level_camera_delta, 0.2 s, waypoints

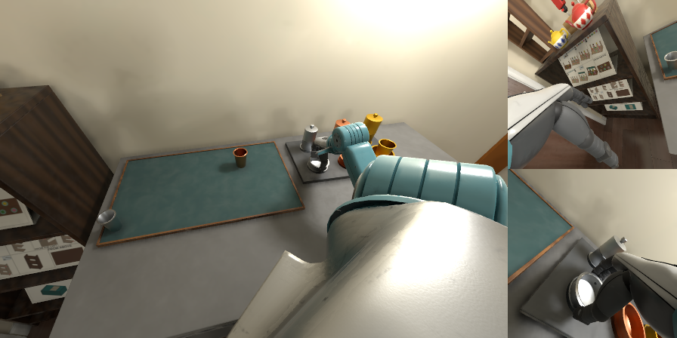R 236 496 530, 5 100 4, -6 -3 100, 59, tips 15 7 124, 22 83 125, 4 81 126. L -502 314 -13, 0 100 0, 79 0 -62, 96, tips 15 12 123, 21 -106 124, 4 -106 125. Base. Head -52 45. Camera 1335, 0 71 71, 100 0 0

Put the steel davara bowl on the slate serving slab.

R500501500500500500502t500500500i500501500m500503500 L500500500 E500500
